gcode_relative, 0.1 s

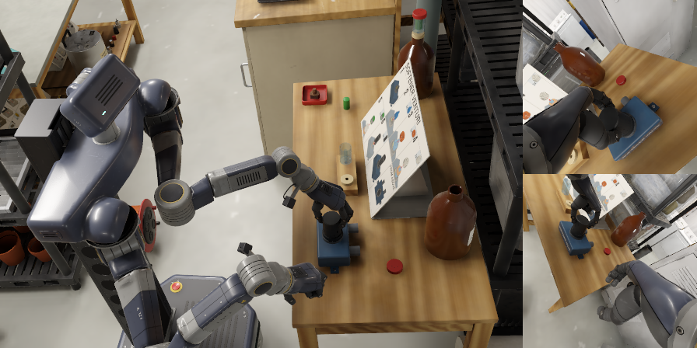R 505 -224 182, 0 0 -100, 75 66 0, 49, tips 15 14 124, 24 79 125, 6 79 125, -10 40 66, -22 39 60. L 555 45 119, 0 0 -100, -99 12 0, 41, tips 15 -19 124, 25 -74 125, 5 -75 125, -10 -41 57, -22 -41 52. Base. Camera 666 -978 1462, -18 65 -74, 98 13 -13

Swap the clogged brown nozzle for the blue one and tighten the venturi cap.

T1 G91 G1 X0.0 Y0.0 Z0.0 A0.0 B0.0 C0.0 S49.2
T2 G91 G1 X0.9 Y-0.1 Z-0.1 A0.3 B0.0 C-11.1 S26.0
